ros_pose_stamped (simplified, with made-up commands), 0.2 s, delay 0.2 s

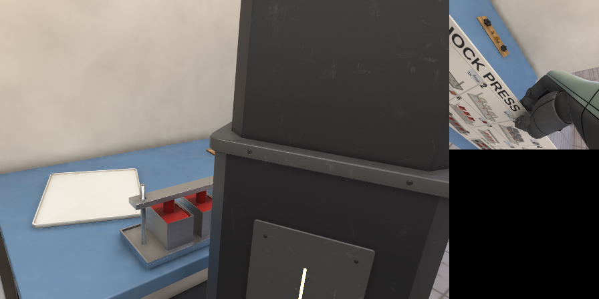R 696 -49 317, 26 -32 -91, 49 86 -16, 0, tips 21 47 149, 30 63 149, 11 63 149, -13 52 68. Base. Camera -507 -19 448, 88 34 -33, 38 -92 6
pose: {position: {x: 0.6956, y: -0.0486, z: 0.3174}, orientation: {x: 0.237, y: 0.948, z: -0.124, w: 0.170}}
gripper: {position: 0.0000}
thumb: {thumb_x: 0.0205, thumb_y: 0.0470, thumb_z: 0.1485}
index: {index_x: 0.0299, index_y: 0.0629, index_z: 0.1490}
middle: {middle_x: 0.0111, middle_y: 0.0632, middle_z: 0.1490}
ring: {ring_x: -0.0135, ring_y: 0.0515, ring_z: 0.0676}
base: {forward: 0.0000, left: 0.0000, turn_left: 0.000}

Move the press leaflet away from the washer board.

pose: {position: {x: 0.7296, y: -0.0859, z: 0.2999}, orientation: {x: 0.238, y: 0.948, z: -0.125, w: 0.173}}
thumb: {thumb_x: 0.0246, thumb_y: 0.0762, thumb_z: 0.1361}
index: {index_x: 0.0274, index_y: 0.0508, index_z: 0.1436}
middle: {middle_x: 0.0066, middle_y: 0.0479, middle_z: 0.1410}
ring: {ring_x: -0.0134, ring_y: 0.0507, ring_z: 0.0681}
